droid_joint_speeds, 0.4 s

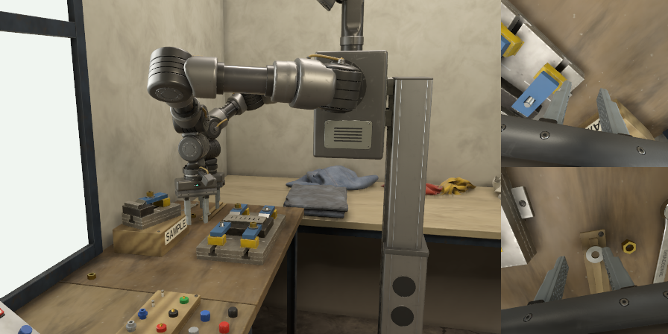R joints 85 19 -116 81 -62 0 59, 552 -189 56, -1 0 -100, 100 7 -1, 48. L joints 98 23 -123 112 -60 -4 -62, 458 182 127, 0 0 -100, 85 53 0, 37. Torso joints 864. Base. Camera -5 1362 542, 24 -95 -21, -97 -25 -1

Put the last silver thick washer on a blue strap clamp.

[-0.08, -0.02, -0.01, -0.24, 0.06, 0.05, -0.06, 0.56, -0.16, 0.18, 0.12, -0.72, -0.09, 0.21, 1.25, 0.66, 0.019, 0.000, 0.000, 0.000]
